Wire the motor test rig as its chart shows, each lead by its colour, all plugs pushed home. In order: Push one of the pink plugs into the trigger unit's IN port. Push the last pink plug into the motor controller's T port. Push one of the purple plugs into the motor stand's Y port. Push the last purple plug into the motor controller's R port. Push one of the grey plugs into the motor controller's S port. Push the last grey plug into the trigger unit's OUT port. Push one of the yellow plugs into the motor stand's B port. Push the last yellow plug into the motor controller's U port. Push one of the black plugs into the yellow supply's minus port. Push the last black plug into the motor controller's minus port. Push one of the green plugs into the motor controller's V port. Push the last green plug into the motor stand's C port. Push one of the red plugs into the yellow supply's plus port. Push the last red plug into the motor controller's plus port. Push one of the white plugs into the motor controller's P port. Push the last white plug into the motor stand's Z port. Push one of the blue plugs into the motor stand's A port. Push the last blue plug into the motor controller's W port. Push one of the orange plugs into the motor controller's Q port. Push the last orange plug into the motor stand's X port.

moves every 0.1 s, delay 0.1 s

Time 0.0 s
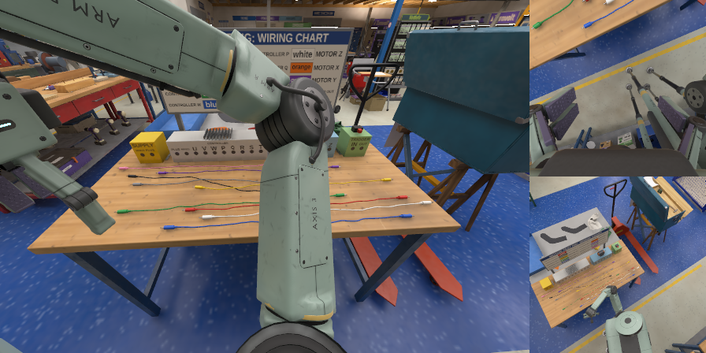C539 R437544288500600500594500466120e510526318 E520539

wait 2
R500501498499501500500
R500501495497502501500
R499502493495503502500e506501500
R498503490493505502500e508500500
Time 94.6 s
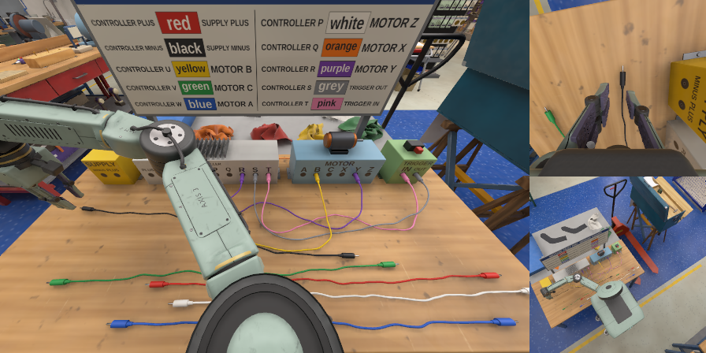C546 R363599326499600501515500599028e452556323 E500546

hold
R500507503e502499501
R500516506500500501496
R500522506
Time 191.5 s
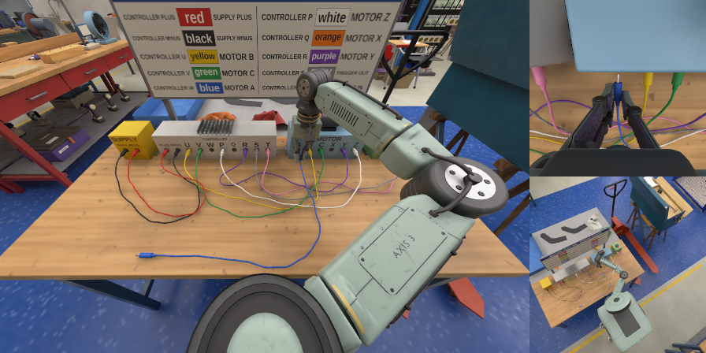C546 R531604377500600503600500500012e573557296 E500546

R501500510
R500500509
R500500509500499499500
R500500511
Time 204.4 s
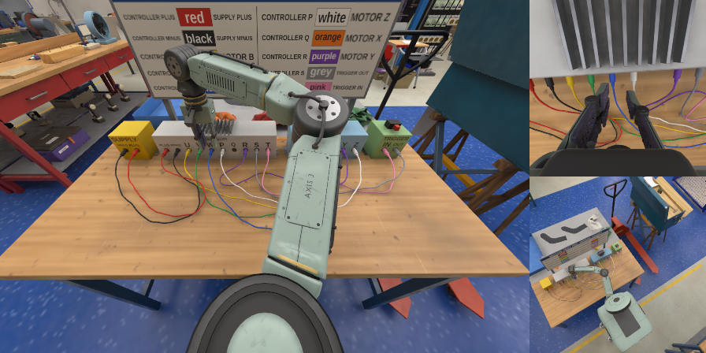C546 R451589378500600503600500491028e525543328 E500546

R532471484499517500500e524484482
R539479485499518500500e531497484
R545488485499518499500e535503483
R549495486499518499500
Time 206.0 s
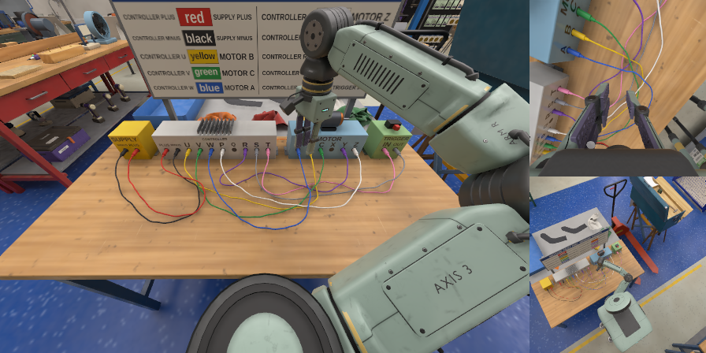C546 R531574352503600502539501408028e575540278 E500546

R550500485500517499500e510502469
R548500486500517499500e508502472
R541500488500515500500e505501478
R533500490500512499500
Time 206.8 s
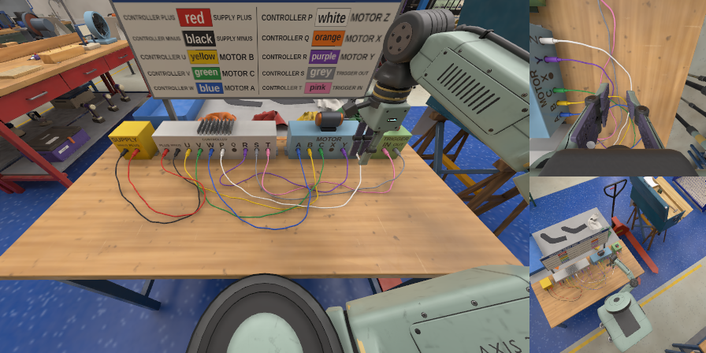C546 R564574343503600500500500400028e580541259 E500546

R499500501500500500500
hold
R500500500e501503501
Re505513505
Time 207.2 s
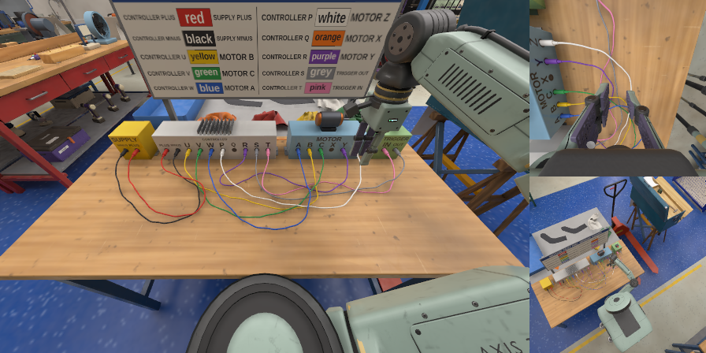C546 R564574343503600500500500400028e580541259 E500546

Re507521509
Re506519508
hold
hold
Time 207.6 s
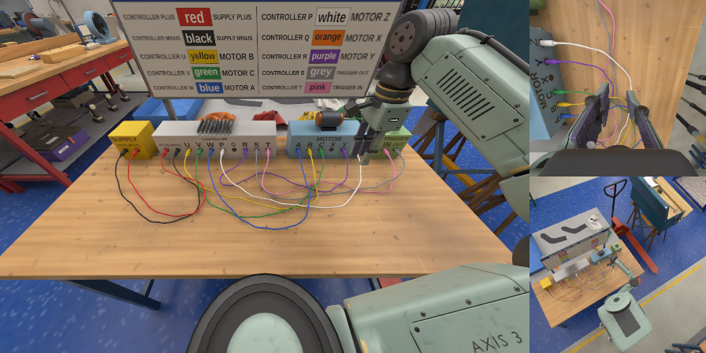C546 R564574342503600500500500400028e583548262 E500546

hold
B501499500
B504495500
B507488500
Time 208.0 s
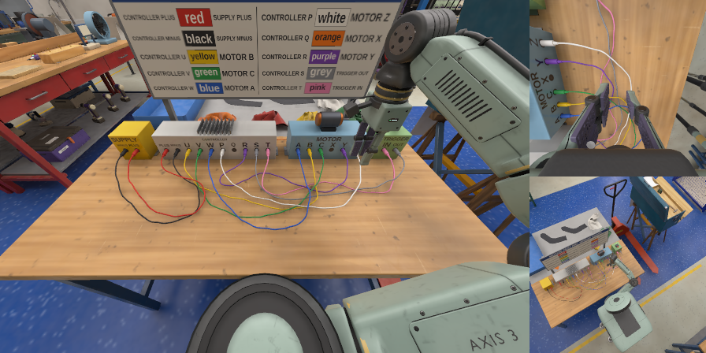C546 R564574343503600500500500400028e583548262 E500546

B510482500
B514477500
B517472500
B519467500
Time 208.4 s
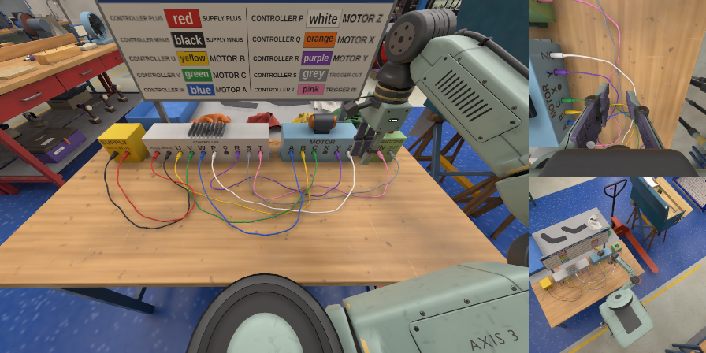C546 R564574343503600500500500400028e581548262 E500546

B521464500
B522462500
B524460500
B524460499
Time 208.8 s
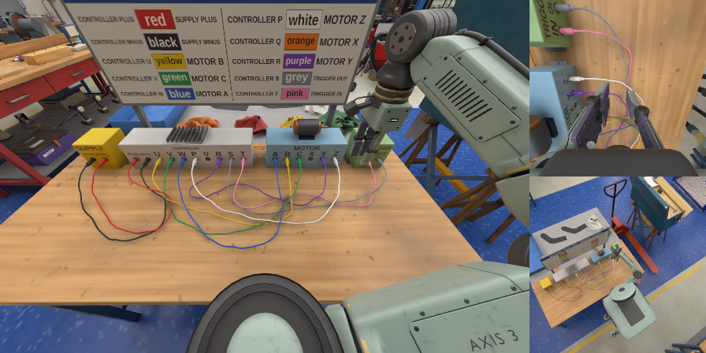C546 R564574343503600500500500400028e581548261 E500546

B524459499
B523461500
B522463500
B520467500
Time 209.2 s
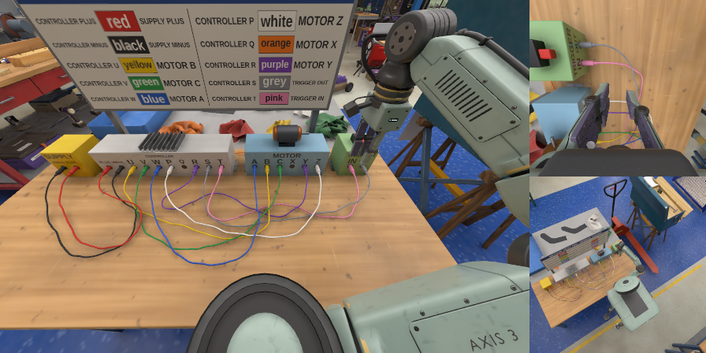C546 R564574342503600500500500400028e581548261 E500546

B518470500
B515475500
B512479500
B509484500
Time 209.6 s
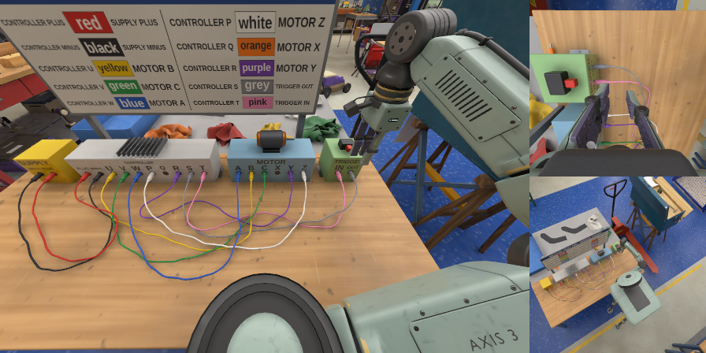C546 R564574343503600500500500400028e582548262 E500546

B505491500
hold
hold
hold
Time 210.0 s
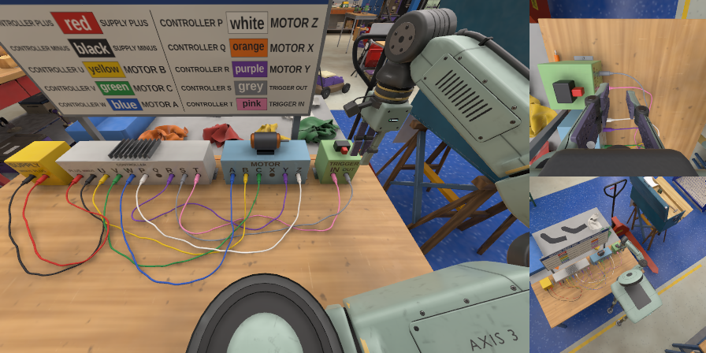C546 R564574343503600500500500400028e583548262 E500546

hold
R500500502
R500500511e496492506
R501501523e491484513
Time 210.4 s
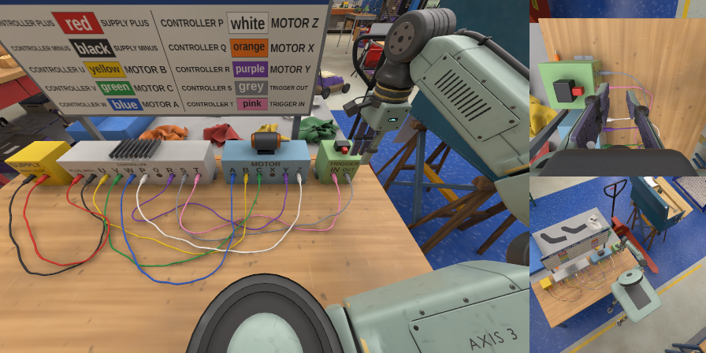C546 R564574343503600500500500400028e583548263 E500546

R502502536e489488527
R503501546e487496540
R503502551e484499546
R502502552e481501547
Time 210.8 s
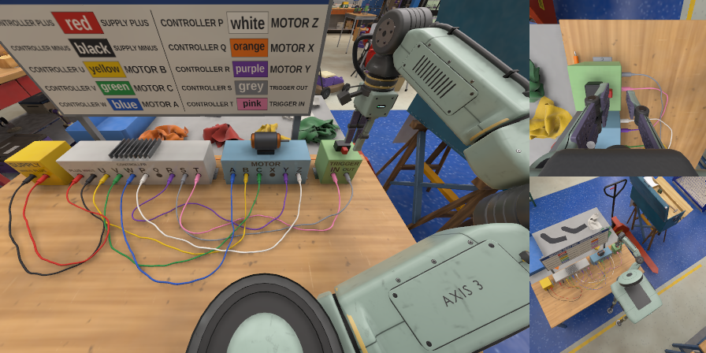C546 R565574360503600499500499400028e578543275 E500546

R503502554e477502549
R503504552e473503547
R502512544e476507539
R501519534e483510529
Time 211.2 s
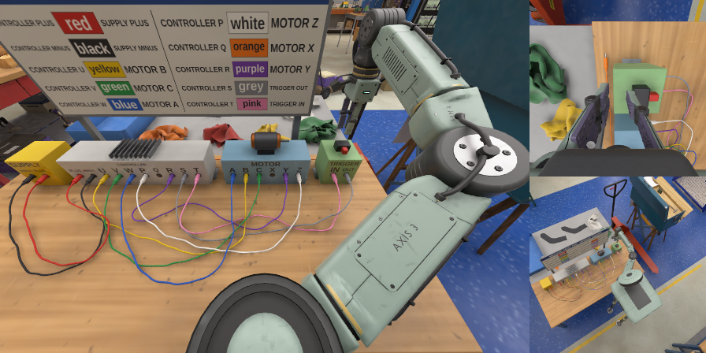C546 R566576383502600499500499400028e567544296 E500546

R501520522
R500518512
R500511505
hold
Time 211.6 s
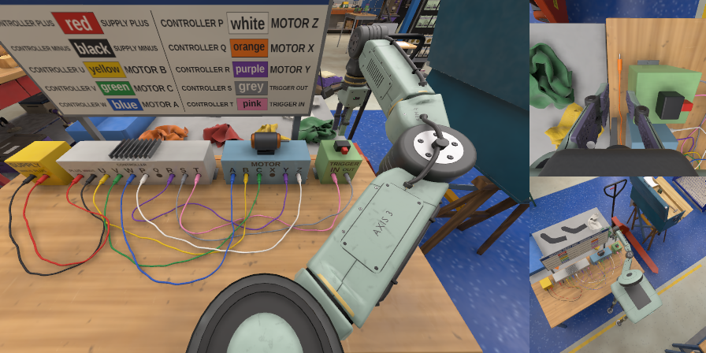C546 R567584391503600499500499400028e562549305 E500546

hold
hold
R504509501497500500500
R509519502494500500503
R513530503492500500500
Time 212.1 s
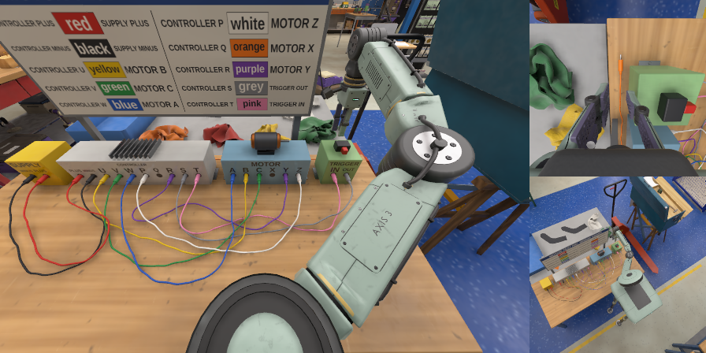C546 R567586392503600498500498400028e562550307 E500546

R514537502491500500500
R511540500494500500500
R507538498498500499500e507515499
R504532497
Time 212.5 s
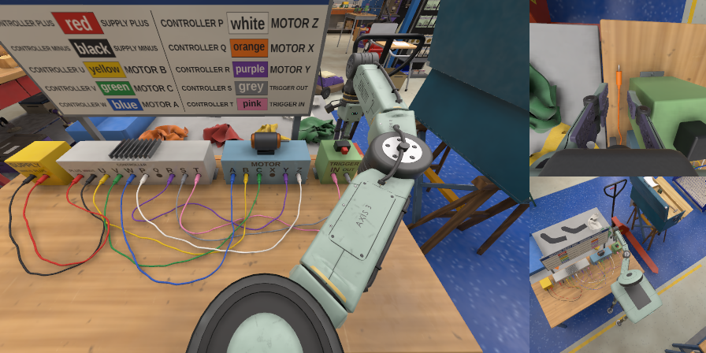C546 R573601392502599486500486401031e559558313 E500546

R502525498500500500500
R501517499
R500513499
hold
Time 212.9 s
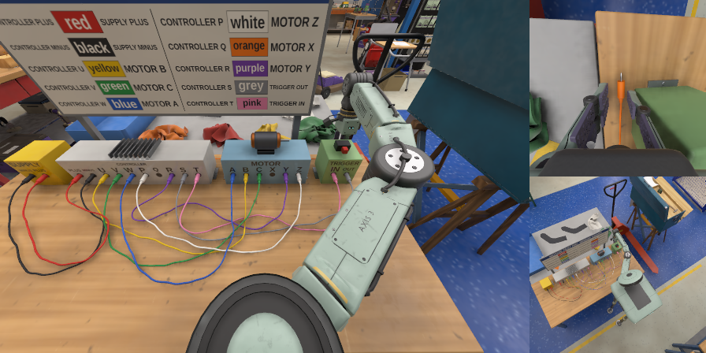C546 R574612392503599486500486401031e562563311 E500546

R500502500
hold
R500502500499500500469
hold
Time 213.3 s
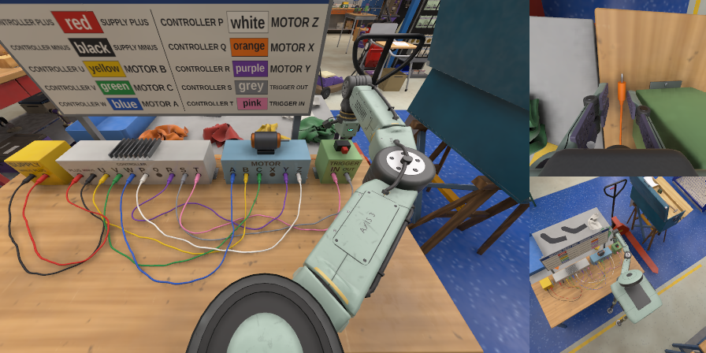C546 R574613392503599486500486401031e562563311 E500546

hold
hold
R500501499500500499500
hold
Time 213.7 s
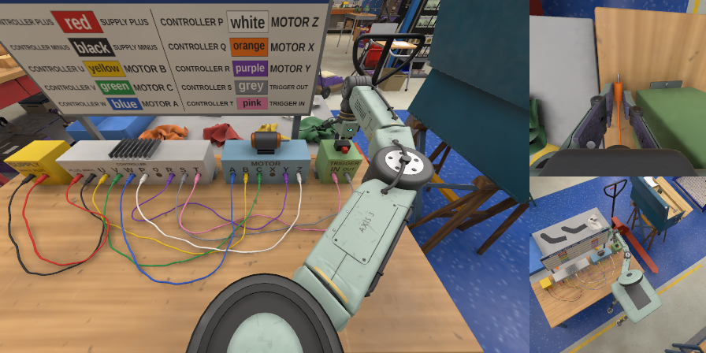C546 R574614392503599486500486401013e562563311 E500546

hold
hold
hold
hold
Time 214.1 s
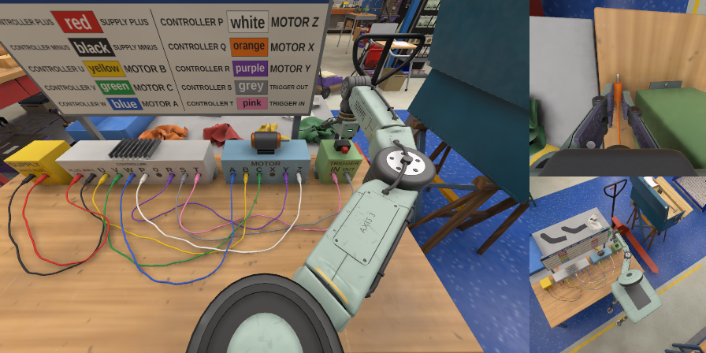C546 R574614391503599486500486401012e562563311 E500546

R505491501
R512481503
R523477503503500500500
R534478502506500500500
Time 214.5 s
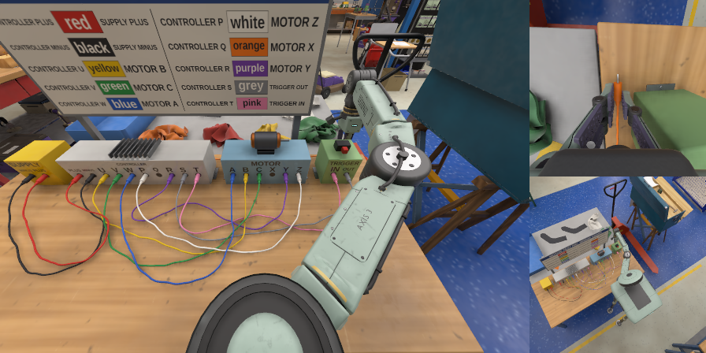C546 R578608392503599486500486401012e561562312 E500546

R543482497508500500500e507490491
R545485490508500500500e515492482
R535490474506500500500e531495462
R522495458504500499500e542495443
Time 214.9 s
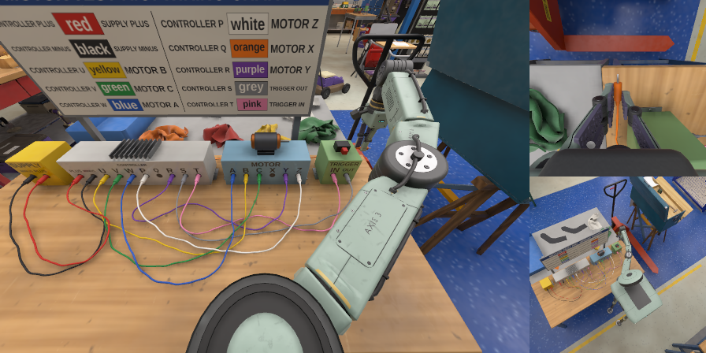C546 R596602389503600497499497400012e563559309 E500546

R511498448e540496436
R505499445e531497439
R503499447e522498445
R503500447e517498447
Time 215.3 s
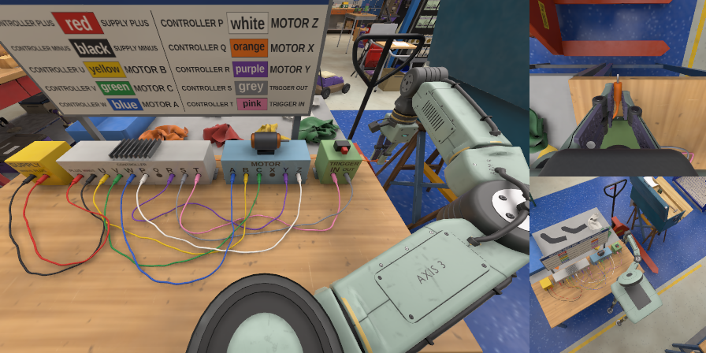C546 R600600367505600501500501400012e580556282 E500546

R503500451
R503500456
R502500467
R501500478
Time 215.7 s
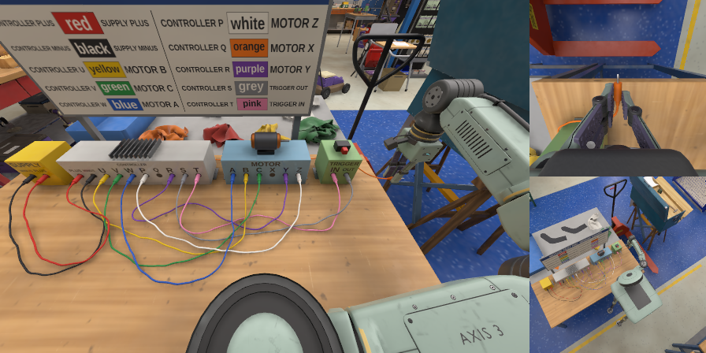C546 R602600346504600501500501400012e586557260 E500546

R500501489
hold
R500500500
hold
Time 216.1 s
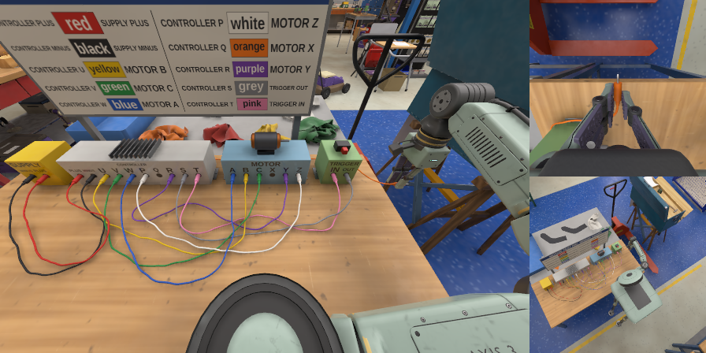C546 R602600342504600500500500400012e586557255 E500546

B499501500
B491502500
B477504500
B462507500
B452509499
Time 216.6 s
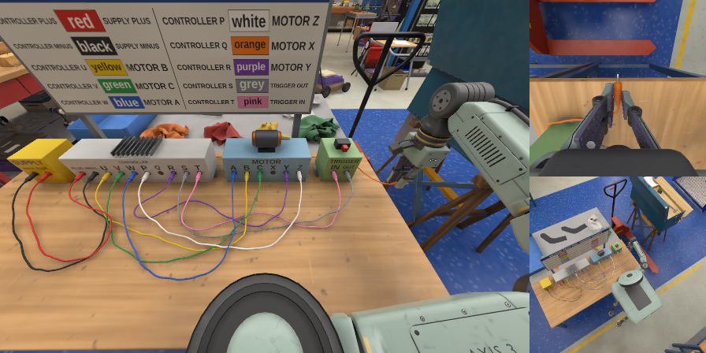C547 R602601342503600499500499400012e586557255 E500546

B448510499
B449510500
B456508500
B467506500
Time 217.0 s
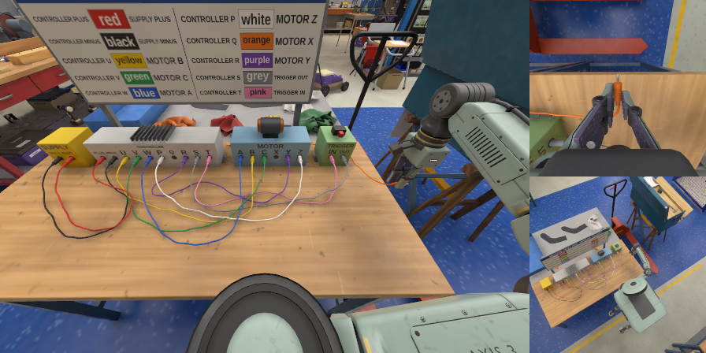C546 R602600342504600500500500400012e586557255 E500546

B484503500
hold
hold
hold
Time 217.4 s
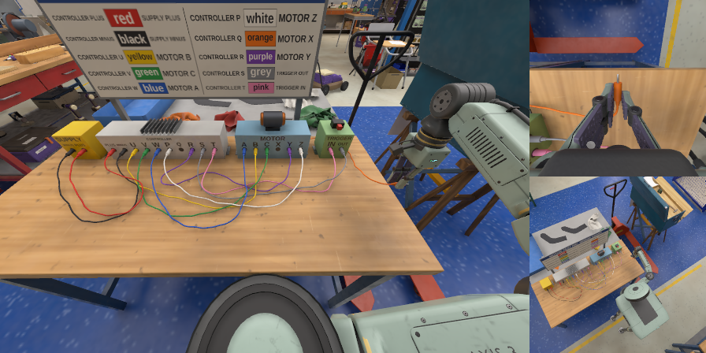C546 R602600342504600500500500400012e586557255 E500546

hold
hold
hold
hold
Re502509502
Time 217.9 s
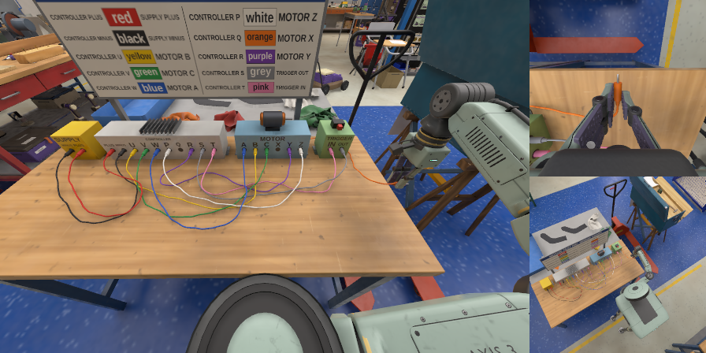C546 R602600342504600500500500400012e586557255 E500546

Re503515503
Re503518504
R500496496500498498500
R500491490500495495500e500494490
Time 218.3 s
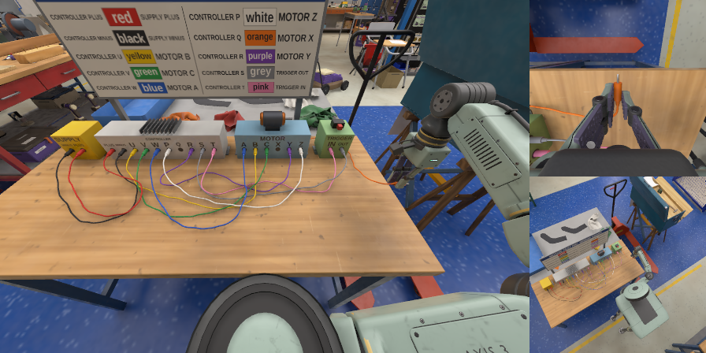C546 R602600342503600500500500400012e587562256 E500546

R500485482500491492500e498484478
R501480476501488490500
R501477473501487489500
R501476472502486488500
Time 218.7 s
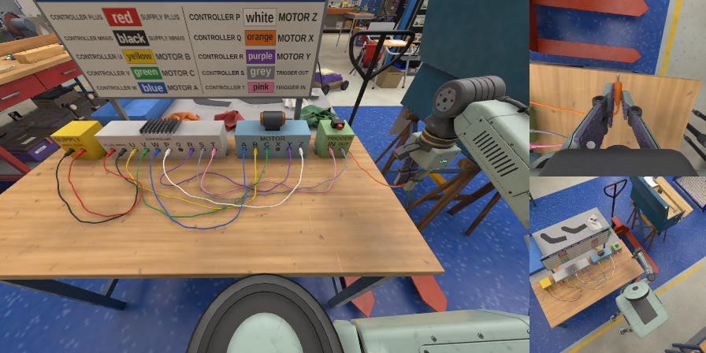C546 R602594335515599502512500401012e587558247 E500546

R501474472503486488500
R501473473503486488500
R501469473504487488500e489491461
R501465474504487488500
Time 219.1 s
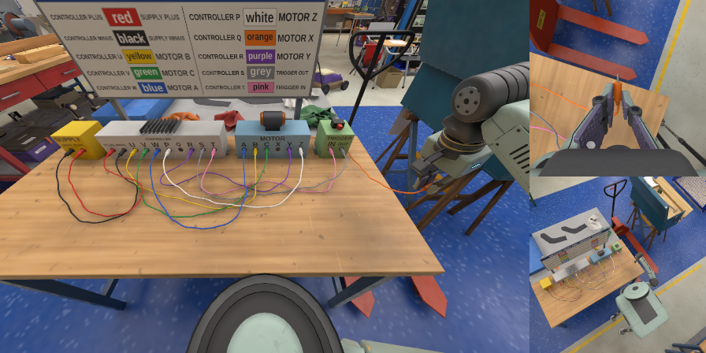C546 R603583323533594512533500406012e584555230 E500546

R500459474505487488500
R500456475506488489500
R501453477507489489500e495514478
R501451479507489489500e502522491
